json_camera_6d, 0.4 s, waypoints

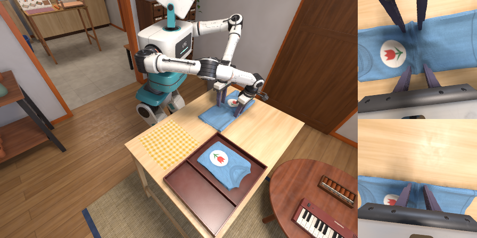R 377 -36 1051, -8 63 77, -74 49 -47, 40. L 285 -109 1119, 8 76 65, -73 49 -48, 41. Base. Camera 1504, 1 -70 -72
{"right": {"position": [0.377, -0.036, 1.051], "rotation": [0.673, 0.608, -0.423, -0.736, 0.487, -0.471], "gripper": 0.040}, "left": {"position": [0.285, -0.109, 1.119], "rotation": [0.678, 0.437, -0.591, -0.731, 0.486, -0.479], "gripper": 0.041}, "base": [0.000, 0.000, 0.000]}

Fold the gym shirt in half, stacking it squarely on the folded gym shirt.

{"right": {"position": [0.376, -0.032, 1.055], "rotation": [0.672, 0.612, -0.417, -0.736, 0.486, -0.472], "gripper": 0.034}, "left": {"position": [0.285, -0.107, 1.123], "rotation": [0.678, 0.436, -0.592, -0.731, 0.487, -0.477], "gripper": 0.031}, "base": [0.000, 0.000, 0.000]}
